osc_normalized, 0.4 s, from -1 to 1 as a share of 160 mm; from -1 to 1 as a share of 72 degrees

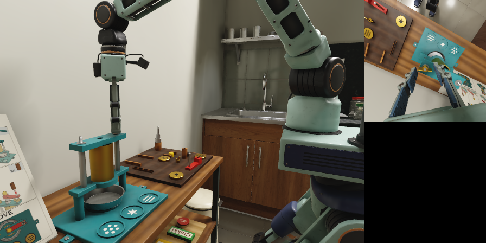R 524 265 227, 0 0 -100, -68 73 0, 49. Base. Camera 78 727 339, 45 -88 -17, -89 -46 1

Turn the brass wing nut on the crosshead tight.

[0.001, 0.003, -0.002, -0.004, -0.001, 0.645, 0.29, 0.000, 0.000, 0.000]
